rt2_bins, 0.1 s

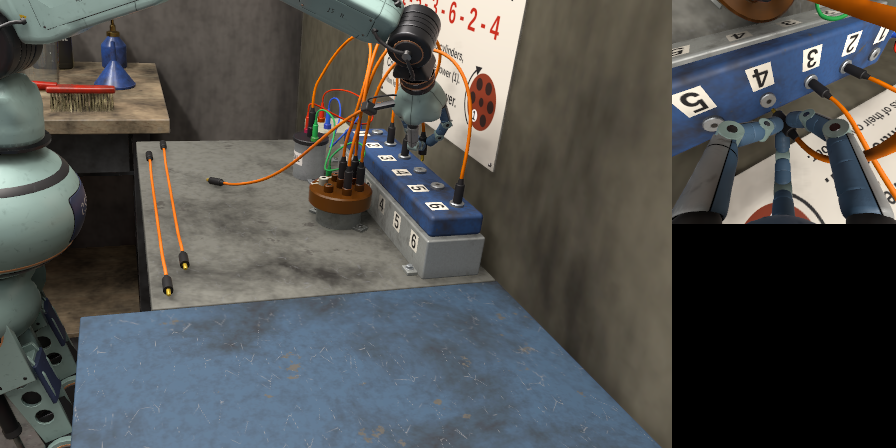R 727 -127 180, 37 42 -83, 54 63 56, 9, tips 0 -10 143, 14 3 145, -12 5 145. Base. Camera 192 -1217 552, 30 86 -42, 95 -29 8

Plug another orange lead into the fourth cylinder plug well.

0 128 128 128 128 128 128 255 128 128 128 128 128 128 128 128 128 128 128 128
